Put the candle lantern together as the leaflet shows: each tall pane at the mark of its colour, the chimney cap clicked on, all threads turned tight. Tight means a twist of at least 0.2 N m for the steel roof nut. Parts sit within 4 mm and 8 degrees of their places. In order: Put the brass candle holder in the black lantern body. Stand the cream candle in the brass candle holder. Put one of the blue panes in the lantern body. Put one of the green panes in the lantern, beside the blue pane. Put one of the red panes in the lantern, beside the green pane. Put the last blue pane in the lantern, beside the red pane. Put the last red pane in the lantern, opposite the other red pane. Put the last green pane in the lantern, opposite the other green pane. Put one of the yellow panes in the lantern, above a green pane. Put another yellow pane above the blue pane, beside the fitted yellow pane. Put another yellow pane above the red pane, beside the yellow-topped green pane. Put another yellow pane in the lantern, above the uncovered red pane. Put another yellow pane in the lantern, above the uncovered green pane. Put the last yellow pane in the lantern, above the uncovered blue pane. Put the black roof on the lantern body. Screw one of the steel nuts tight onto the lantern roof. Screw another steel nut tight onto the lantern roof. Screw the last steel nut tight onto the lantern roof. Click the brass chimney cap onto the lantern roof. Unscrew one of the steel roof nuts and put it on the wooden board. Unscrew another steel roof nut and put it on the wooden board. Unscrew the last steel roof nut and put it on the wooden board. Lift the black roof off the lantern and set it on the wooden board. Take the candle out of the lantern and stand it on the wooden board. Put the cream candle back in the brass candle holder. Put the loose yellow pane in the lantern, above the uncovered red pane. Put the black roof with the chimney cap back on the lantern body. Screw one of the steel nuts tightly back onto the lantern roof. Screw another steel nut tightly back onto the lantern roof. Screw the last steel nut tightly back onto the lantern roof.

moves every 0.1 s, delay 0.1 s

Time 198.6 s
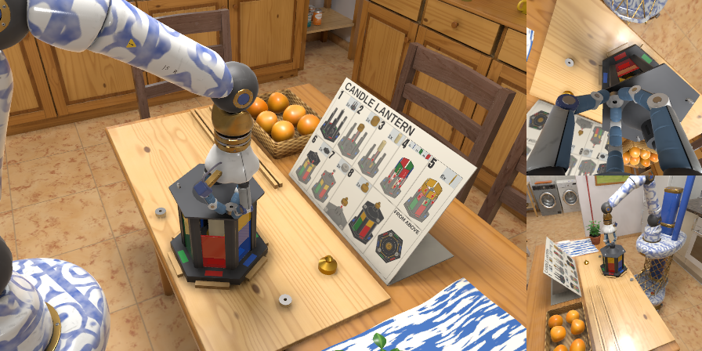C538 R488641407497600507456493589018t500484645i516506645m486511645e429539366

R501500500498554503500
R501500500498554504500
R501500500498554504500i472493483m523480482
R501500500499554503500
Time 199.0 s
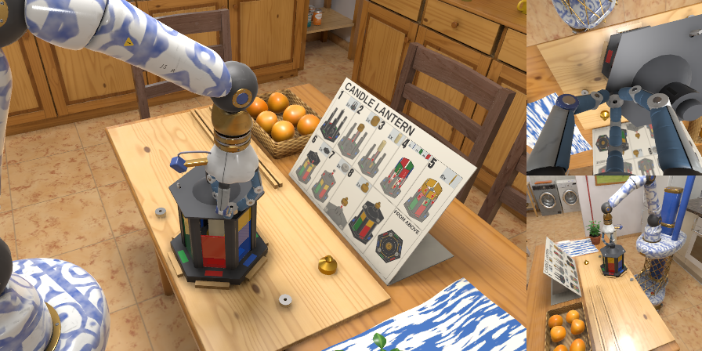C538 R488641407497600506536495593018t500484645i516506645m487511645e428539368

R501500500499554503500t500517491m522480483
R501500500498554503500
R501500499498554503500
R501500499499554503500i472494483
